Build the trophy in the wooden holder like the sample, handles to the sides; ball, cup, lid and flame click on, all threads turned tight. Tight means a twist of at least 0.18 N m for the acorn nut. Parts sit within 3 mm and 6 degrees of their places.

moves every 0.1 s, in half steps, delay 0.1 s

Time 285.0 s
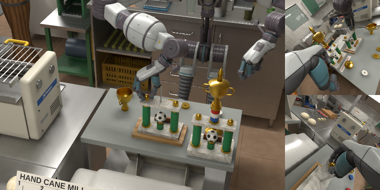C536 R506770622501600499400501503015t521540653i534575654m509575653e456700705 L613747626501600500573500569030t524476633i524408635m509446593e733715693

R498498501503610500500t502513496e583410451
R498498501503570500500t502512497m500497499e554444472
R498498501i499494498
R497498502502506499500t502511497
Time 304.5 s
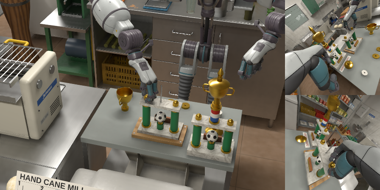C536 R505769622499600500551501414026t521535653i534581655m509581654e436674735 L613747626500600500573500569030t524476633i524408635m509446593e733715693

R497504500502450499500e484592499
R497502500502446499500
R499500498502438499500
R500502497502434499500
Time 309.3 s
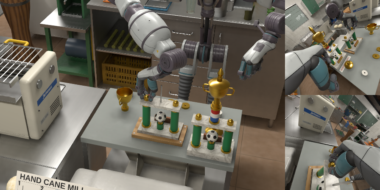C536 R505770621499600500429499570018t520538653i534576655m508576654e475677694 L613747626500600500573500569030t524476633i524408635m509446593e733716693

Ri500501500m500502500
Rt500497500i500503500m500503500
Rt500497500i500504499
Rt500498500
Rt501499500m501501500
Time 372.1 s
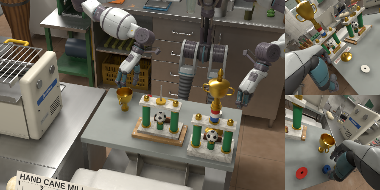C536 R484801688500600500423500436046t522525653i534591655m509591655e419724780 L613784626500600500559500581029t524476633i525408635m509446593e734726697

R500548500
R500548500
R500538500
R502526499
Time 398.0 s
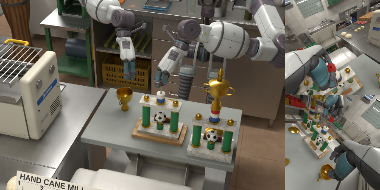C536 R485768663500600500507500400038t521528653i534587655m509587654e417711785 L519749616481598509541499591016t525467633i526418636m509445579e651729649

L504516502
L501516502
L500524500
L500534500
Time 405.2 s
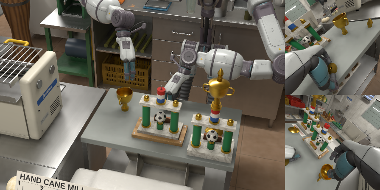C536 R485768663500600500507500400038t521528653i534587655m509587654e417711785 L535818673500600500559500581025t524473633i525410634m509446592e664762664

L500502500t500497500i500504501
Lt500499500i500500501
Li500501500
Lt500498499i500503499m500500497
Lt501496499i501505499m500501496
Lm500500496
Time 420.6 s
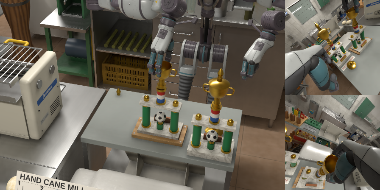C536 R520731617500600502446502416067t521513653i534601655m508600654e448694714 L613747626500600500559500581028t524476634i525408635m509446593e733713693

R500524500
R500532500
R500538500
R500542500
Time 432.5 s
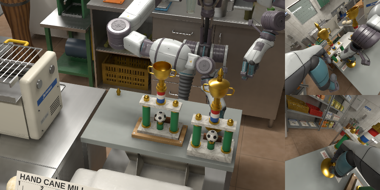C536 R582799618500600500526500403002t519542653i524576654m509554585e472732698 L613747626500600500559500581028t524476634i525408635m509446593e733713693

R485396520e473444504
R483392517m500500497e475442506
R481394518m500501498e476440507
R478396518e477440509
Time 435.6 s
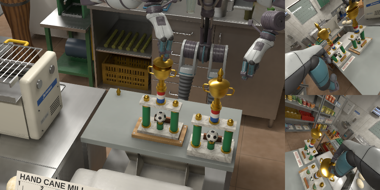C536 R521716618499600500526500403003t521543653i524576655m509556578e439693725 L613747626500600500559500581028t524476634i525408635m509446593e733713693

hold
R496504498499500498500
R493506497498500497500
R494510499496500498500
R499514498
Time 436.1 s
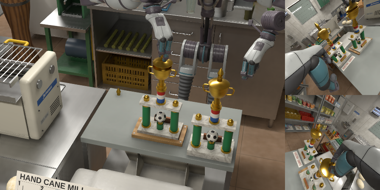C536 R520717617500600499526499403003t521543653i524576655m509556578e438694725 L614747626500600500559500581028t524476634i525408635m509446593e733713693

R500518500499500498500
R500520500
R499520498
R500522500t507523492
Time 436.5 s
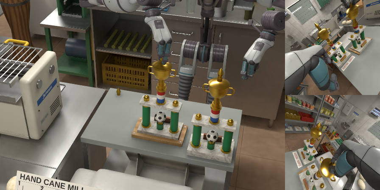C536 R520720617501600498526497403003t521543652i524576655m509556578e437696726 L613747626500600500559500581028t524476634i525408635m509446593e733713693

R500530500
R499536498t503523492
hold
hold
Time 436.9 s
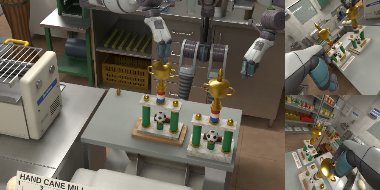C536 R520721617502600496526496403003t521543652i524577655m509556578e437697727 L614747627500600500559500581028t524476634i525408635m509446593e733713693

R499536498
hold
R499534498
R499528498
R499518498
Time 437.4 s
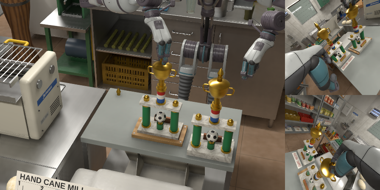C536 R520721617502600497525496403003t520543652i524577655m509556578e437697727 L614747627500600500559500581028t524476634i525408635m509446593e733713693

R500510500
R500500500e500490500
R500496500e500486500
R500492500
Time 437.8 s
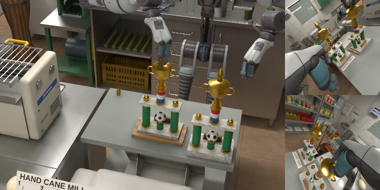C536 R520721617502600498526497403003t520543652i524576655m509556578e437697726 L613747626500600500559500581028t524476634i525408635m509446593e733713693

hold
R500492500
hold
hold
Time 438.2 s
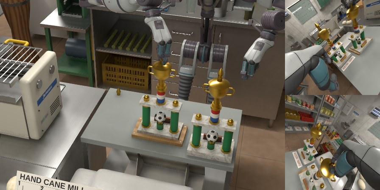C536 R520720617501600498526498403004t520542653i524576655m509556578e437696726 L613746626500600500559500581028t524476634i525408635m509446593e733713693

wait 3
Rt502513496i502488496
Rt500501500i500501500
Rt500499500
hold
Rt500499500i500501500
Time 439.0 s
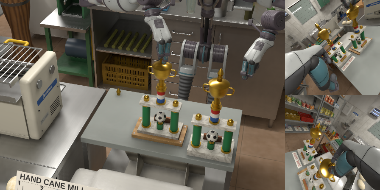C536 R520719617501600497526497403006t520541653i524578655m509556578e437695726 L613746626500600500559500581028t524476634i525408635m509446593e733713693

R500508500
Rt500495500i499505500m500500501
Rt500491500i498509500m500499506
Rt501492500i499507500m500498509
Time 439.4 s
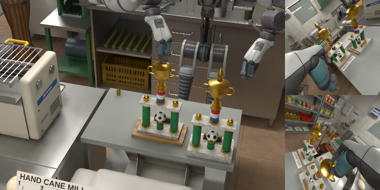C536 R520719617501600498526497403009t520539653i524580655m509556578e437695726 L613747626500600500559500581028t524476634i525408635m509446593e733713693

Ri500502500m500498509
Ri500499500m500500507
Rm500500505
hold
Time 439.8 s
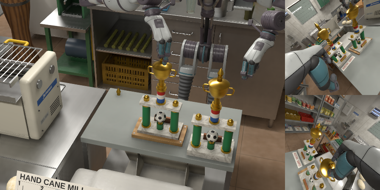C536 R520719617501600498526497403018t521531653i523586655m509554589e437695726 L613747626500600500559500581028t524476634i525408635m509446593e733713693

Rm500500502
R500490500
R500472500
R498458504m500500501
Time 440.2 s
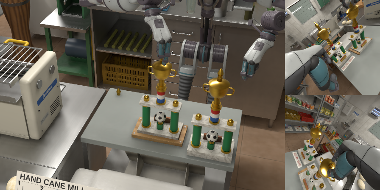C536 R520719617501600498526498403018t521531653i523585655m509554592e437695726 L613747626500600500559500581028t524476634i525408635m509446593e733713693

R493456507500498500500
R479466519501496502500
R458484537501494502500
R439508553500492500500e459510566
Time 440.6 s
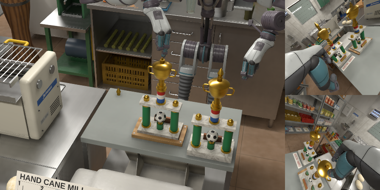C536 R518710619501600498527498404018t521531653i523585655m509554593e437692727 L614747626500600500559500581028t524476634i525408635m509446593e733713693

R430532564502490499500e451522583
R429546570502488499500e453530590
R434558569503488500500e457534592
R440566564503490500500e461534591
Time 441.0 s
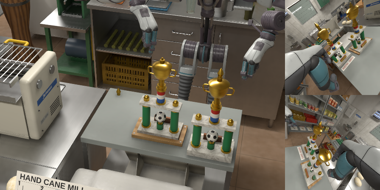C536 R504715632501600498534498406018t521531653i523585655m509554593e427696744 L613747626500600500559500581028t524476634i525408635m509446593e733713693

R445570564503490500500e467530592
R449574563503488500500
R452572563500488500500
R453578565502490499500
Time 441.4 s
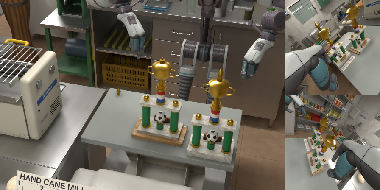C536 R492730646500600499542499409018t521531653i523585655m509554593e420703764 L614747626500600500559500581028t524476634i525408635m509446593e734713693

R457580564503490500500
R461582562503490500500
R464584560501490502500
R467586560500490500500
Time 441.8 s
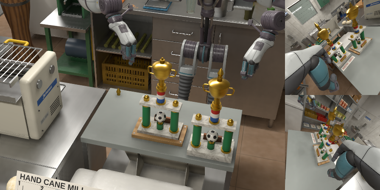C536 R482747660500600499549499413018t521531653i523585655m509554593e417708783 L613747626500600500559500581028t524476634i525408635m509446593e733713693

R470586561502488499500
R470588561503488500500
R474588560501490502500
R478590559500490500500
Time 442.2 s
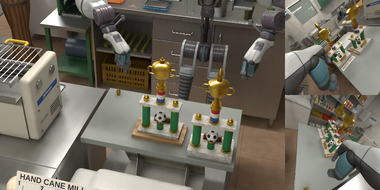C536 R475766673500600499556500417018t521531653i523585655m509554593e417709799 L613747626500600500559500581028t524476634i525408635m509446593e733713693

R480590558502490499500
R482584554503490500500
R486576546
R493560535500496500500
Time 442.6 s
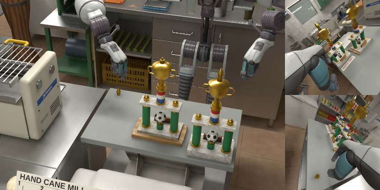C536 R471785686500600500562500421018t521531653i523585655m509554593e417709810 L613747626500600500559500581028t524476634i525408635m509446593e733713693

R496542525
R498524514
hold
R501502502
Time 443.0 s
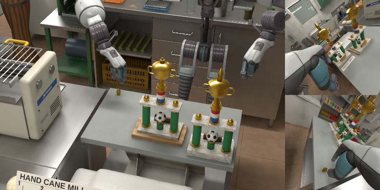C536 R470795691500600500563500422018t521531653i523585655m509554593e418708813 L613747626500600500559500581028t524476634i525408635m509446593e733713693

hold
R500500500
hold
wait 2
R500514500
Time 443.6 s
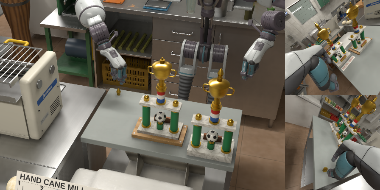C536 R470795692500600500563500422018t521531653i523585655m509554593e418708813 L613747626500600500559500581028t524476634i525408635m509446593e733713693

R498528501
R497544500
R499550498
R500550500
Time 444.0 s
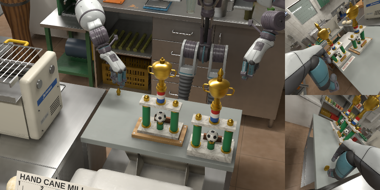C536 R469802692500600500563500422018t521531653i523585655m509554593e418710812 L613747626500600500559500581028t524476634i525408635m509446593e733713693

R500540500
R500528500
R500518500e499498491
R500510500
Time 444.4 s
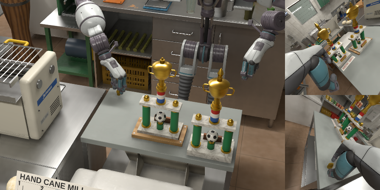C536 R470810692500600500563500422018t521531653i523585655m509554593e418713810 L613747626500600500559500581028t524476634i525408635m509446593e733713693

hold
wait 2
Rt500501500i500498500
Rt500505500i500494500
hold
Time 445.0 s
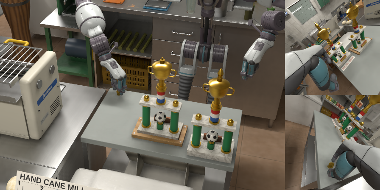C536 R470811692500600500563500422018t521531653i523585655m509554593e418712809 L613747626500600500559500581028t524476634i525408635m509446593e733713693

Rt500504500i501494500
Rt500504500i501494500
Ri501494500
Rt500504500i501494500
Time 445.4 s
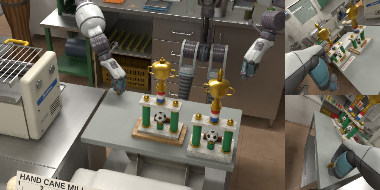C536 R470811692500600500563500422009t521537653i524578655m509554593e418712809 L613747626500600500559500581028t524476634i525408635m509446593e733713693

Rt501504499i501495498
Rt501514496i502486495m500500497
Rt503523492i504478491m500499496
R500498500t503525491i504477491m500499496
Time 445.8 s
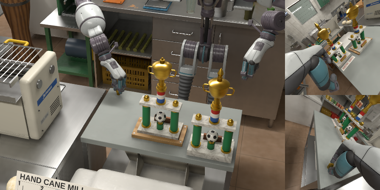C536 R470811692500600500563500422006t521538653i524574655m509554592e418712809 L613747626500600500559500581028t524476634i525408635m509446593e733713693

R500486500t503525492i504476491m500500496
R502472499500502500500i503475490m500500496
R505452494500504500500m500500496
R512434486500506500500t505524492m500500496
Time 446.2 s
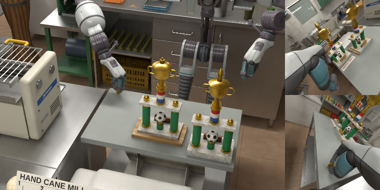C536 R470808691500600500563500422003t520540653i525574655m509554587e418711810 L613747626500600500559500581028t524476634i525408635m509446593e733713693

R520416473500508500500
R526408464500508500500t506524492m500500496
R530404456500508500500
R535406453500510500500
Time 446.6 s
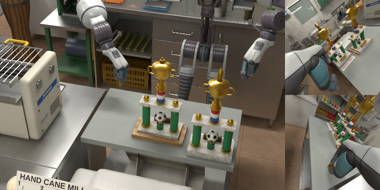C536 R474791686500600500558500419004t520540653i524574655m509554582e417709809 L613747626500600500559500581028t524476634i525408635m509446593e733713693

R537408452500510500500i504476491m500502498
R540408452500510500500
R541408451500510500500e498494438
R541410451500508500500
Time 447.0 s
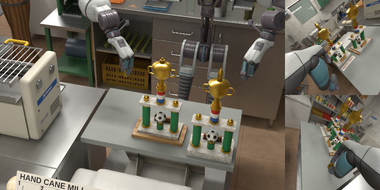C536 R481770676499600500552500415005t520540653i524574655m509555579e417710800 L613747626500600500559500581028t524476634i525408635m509446593e733713693

R542412448500508500500
R542416448500510500500
R543414447500510500500
R545412446500510500500e510480414
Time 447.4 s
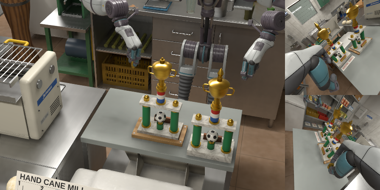C536 R490751665500600500546500411005t520540653i524574655m509556579e417708784 L613747626500600500559500581028t524476634i525408635m509446593e733713693

R547416445500510500500e514474412
R546416443498508501500
R546422440498508501500
R548422437500510500500
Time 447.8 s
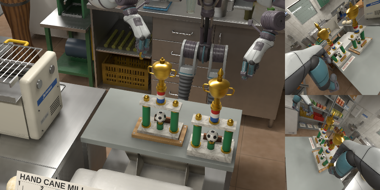C536 R500733653500600500540501408005t520540653i524574655m509556579e420704765 L613747626500600500559500581028t524476634i525408635m509446593e733713693

R549426434500510500500
R548430429498510501500e539462409
R546438423498510501500e542462411
R544450417497508500500e548468412
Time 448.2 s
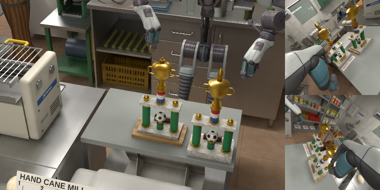C536 R511717639500600501533501406005t520540653i524574655m509556579e427697744 L613747626500600500559500581028t524476634i525408635m509446593e733713693

R538468419497508500500t506524492e546478423
R530480428498508501500e541484437
R518494446e530490456
R509502464498502501500
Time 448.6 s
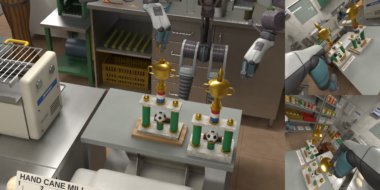C536 R519709622500600501527501404005t521540653i524574655m509556579e437691727 L614747626500600500559500581028t524476634i525408635m509446593e733713693

R503502483497502500500
R499502496
hold
hold
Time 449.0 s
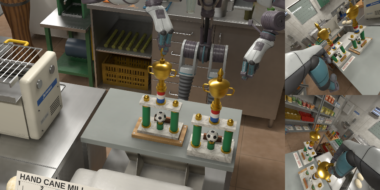C536 R520709617500600500526500403005t522540653i524574655m509556579e440691723 L613747626500600500559500581028t524476634i525408635m509446593e733713693

hold
hold
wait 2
R499504496
R499508491
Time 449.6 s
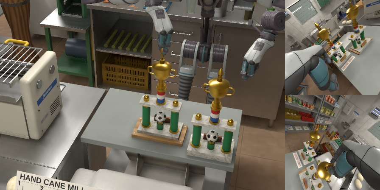C536 R520709617500600500526500403005t522540653i524574655m509556579e440691723 L613747626500600500559500581028t524476634i525408635m509446593e733713693

R498512494
R499510498
R500510500
R500508500
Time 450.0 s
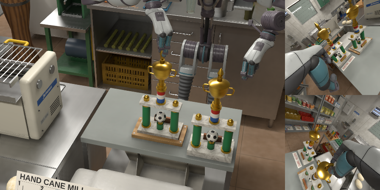C536 R520711616500600500526500403005t522540653i524574655m509556579e440692723 L613747626500600500559500581028t524476634i525408635m509446593e733713693

R500508500
hold
hold
hold
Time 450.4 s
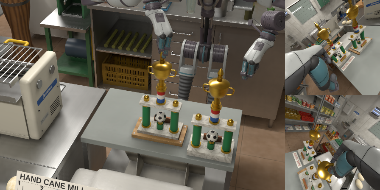C536 R520712616500600500526500403005t522540653i524574655m509556579e440693723 L613747626500600500559500581028t524476634i525408635m509446593e733713693

R500508500
R500516500
R500520500
R500524500
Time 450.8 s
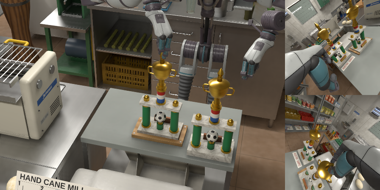C536 R520713616500600500526500403005t522540653i524574655m509556579e440693723 L614747626500600500559500581028t524476634i525408635m509446593e733713693

R499532498
R499536498t503524492
R499538498
hold
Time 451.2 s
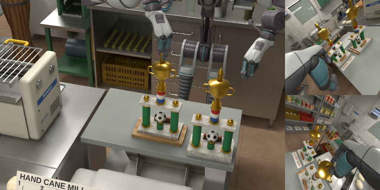C536 R520714616500600499526499403005t521540653i524574655m509556579e440694724 L614747627500600500559500581028t524476634i525408635m509446593e733713693

hold
hold
R499526496
R499518496
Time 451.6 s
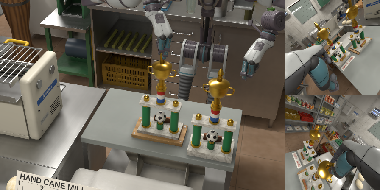C536 R520714616500600499526499403005t520540653i524574655m509556579e439694724 L614747627500600500559500581028t524476634i525408635m509446593e733713693

R499510496
R499502498
R499496498
R499494498
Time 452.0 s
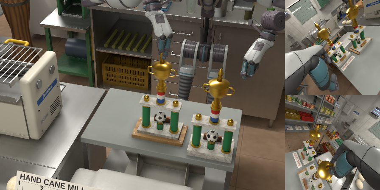C536 R520713616500600500526500403005t521540653i524574655m509556579e440694723 L613747626500600500559500581028t524476634i525408635m509446593e733713693

R500494500
R500494500
hold
hold
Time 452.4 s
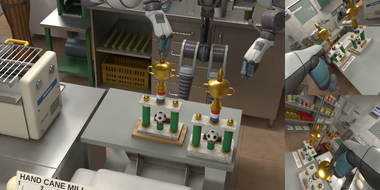C536 R520713616500600500526500403005t521539653i524573655m509556579e440694723 L613746626500600500559500581028t524476634i525408635m509446593e733713693

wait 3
Rt501513496i502488496
Rt499500500i500501500
Rt500499500
Ri500501500
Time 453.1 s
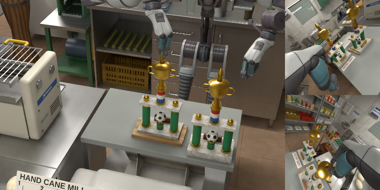C536 R520712616500600499526499403005t521539653i524573655m509556579e440693723 L613746626500600500559500581028t524476634i525408635m509446593e733713693

Rt501498500i500501500
Rt500498500i499502500
Rt500495500i499506500m500500501
Rt500493500i499510500m500501504
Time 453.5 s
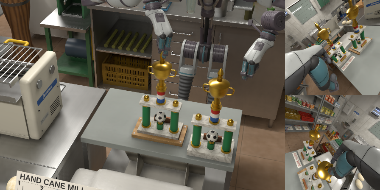C536 R520712616500600500526500403009t521537653i524575655m509556579e440693723 L613747626500600500559500581028t524476634i525408635m509446593e733713693

Rt500491500i498512500m500500506
Rt501490500i499512500m500499510
Rt501489500i499511500
Rt500489500i499511500m500500503
